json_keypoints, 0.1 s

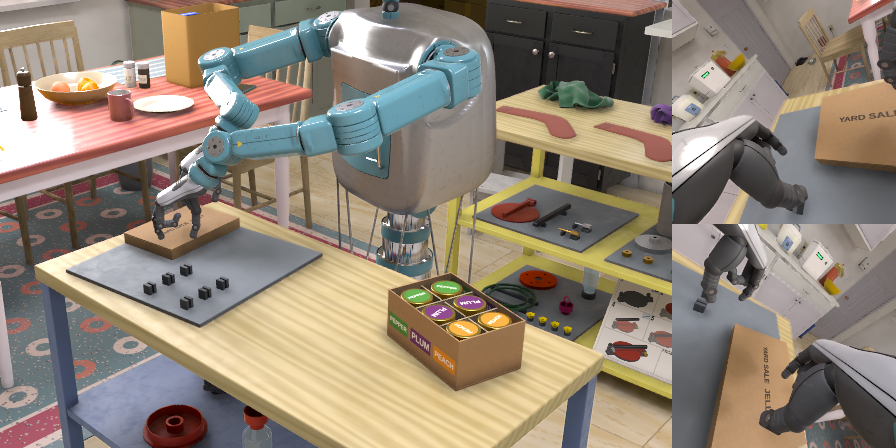R 507 -126 90, 1 0 -100, 97 -22 1, 36, tips 15 12 125, 15 82 126, 6 43 74. L 627 22 87, -1 -5 -100, -91 42 -1, 33, tips 15 -14 124, 15 -80 125, 6 -44 74. Base. Camera 1270 1632 854, -50 -77 -40, -84 54 1
{"right": {"points": [505.9, -126.1, 210.2, 479.9, -120.0, 89.9, 534.3, -132.6, 90.5], "thumb": [15.5, 11.9, 124.6], "index": [15.0, 82.0, 125.7], "middle": [6.4, 43.4, 73.8]}, "left": {"points": [628.0, 28.2, 207.2, 603.1, 33.7, 87.0, 651.4, 11.2, 87.7], "thumb": [15.3, -13.6, 124.4], "index": [15.4, -80.0, 125.3], "middle": [6.2, -43.8, 73.9]}, "base": [0.0, 0.0, 0.000]}

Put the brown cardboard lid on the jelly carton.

{"right": {"points": [496.1, -173.9, 199.3, 469.7, -165.2, 79.3, 522.6, -182.9, 79.3], "thumb": [15.5, 11.5, 124.6], "index": [15.0, 82.2, 125.7], "middle": [6.4, 43.4, 74.0]}, "left": {"points": [624.8, -12.1, 193.3, 598.8, -2.4, 73.3, 649.9, -25.2, 73.4], "thumb": [15.3, -11.9, 124.3], "index": [15.4, -82.0, 125.3], "middle": [6.3, -43.8, 73.5]}}
